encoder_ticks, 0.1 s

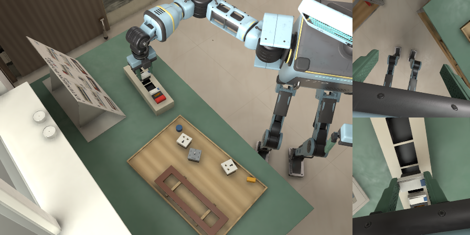R joints 110 123 -81 89 -84 90 -80, 162 -743 100, -1 -1 -100, -72 69 0, 44. L joints 147 15 -89 91 -65 97 -102, 462 16 259, 0 0 -100, 0 -100 0, 110. Torso joints 340. Base. Camera 1002 -358 1204, -50 -16 -85, -23 97 -4
3295,3447,1130,3062,1091,3067,1142,44,3726,2216,1041,3081,1310,3155,888,110,340,0,0,2048

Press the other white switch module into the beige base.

3296,3447,1126,3064,1091,3061,1144,34,3726,2216,1041,3081,1310,3155,889,110,340,0,0,2048
